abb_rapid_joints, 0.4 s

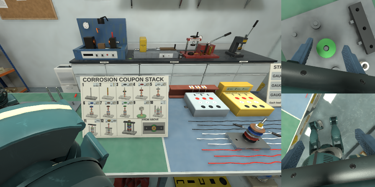R joints 133 30 -81 92 -48 115 -105, 335 -111 449, 0 0 -100, 0 -100 0, 110. L joints 100 123 -108 44 -102 53 28, -79 893 62, -10 48 -87, 98 19 -1, 64. Torso joints 394. Base. Head 44 34. Camera 93 61 500, 60 57 -56, 69 -72 0
T_ROB_R: MoveAbsJ [132.6,29.6,-81.2,92.4,-48.1,114.7,-104.6], vmax, fine, tool0;
T_ROB_R: g_MoveTo 110.0;
T_ROB_L: MoveAbsJ [100.1,123.0,-107.7,44.2,-101.5,53.0,28.3], vmax, fine, tool0;
T_ROB_L: g_MoveTo 63.5;
Set_torso [393.6];
Set_base [0.0,0.0,0.0];
Set_head [43.9,34.1];

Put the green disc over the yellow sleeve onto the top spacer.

T_ROB_L: MoveAbsJ [105.6,122.0,-114.3,41.0,-101.1,49.6,27.4], vmax, fine, tool0;
Set_base [-0.1,0.1,0.0];
